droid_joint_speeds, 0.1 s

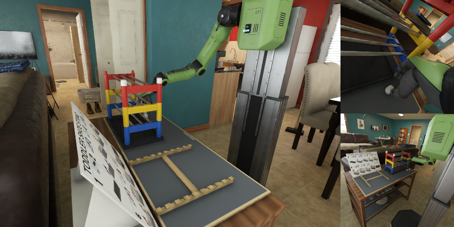R joints -2 33 85 -64 64, 435 -468 74, 0 0 -100, 54 -84 0, 35, tips 15 22 124, 24 72 125, 6 72 125, -10 41 66. Torso joints 829. Base. Camera 994 484 441, -59 -73 -34, -78 62 3

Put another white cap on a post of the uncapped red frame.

[-0.03, -0.03, -0.08, 0.15, -0.07, 0.63, 0.000, 0.000, 0.000, 0.000, 0.000, 0.000, 0.000, 0.000, 0.000, 0.000, 0.000, 0.000, 0.000, 0.000, 0.000, 0.00]
